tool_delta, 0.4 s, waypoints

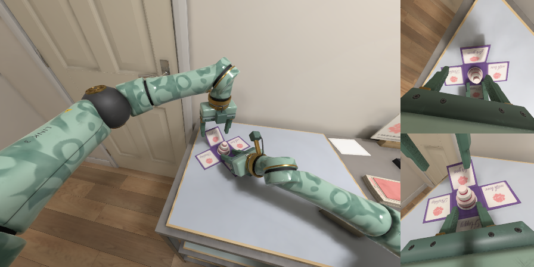R 112 413 333, -40 56 72, 87 0 49, 41. L 55 340 385, -2 100 5, 98 1 20, 82. Base. Camera 447, 0 67 74, 100 0 0

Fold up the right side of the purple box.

R496501503499499501500 L480480498500498534500 B500500500
